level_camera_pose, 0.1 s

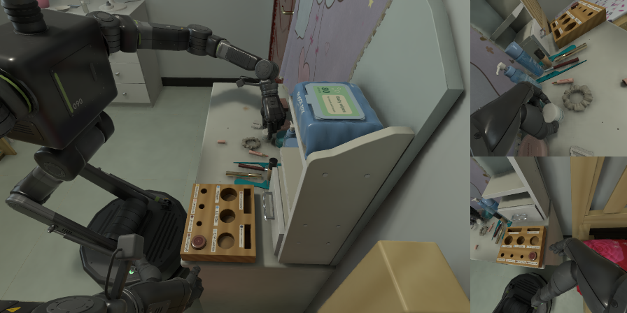R -127 475 189, -27 62 74, 86 49 -10, 96, tips 15 -12 123, 21 106 124, 4 106 125, -13 107 122, -28 104 102. L 122 601 731, 0 100 0, -23 0 97, 22, tips 15 -20 124, 15 -72 125, 7 -44 73, -10 -40 64, -21 -39 58. Base. Camera 639, 0 71 71, 100 0 0
R468619297473562574586549490096t500500500i500500500m500500500r500500500l500500500 L530650433500600500477500597022t500500500i500500500m500500500r500500500l500500500 B500500500

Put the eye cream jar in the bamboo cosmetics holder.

L530646431500600500477500597007t501489498i501511498m500500497r500500497l501499497
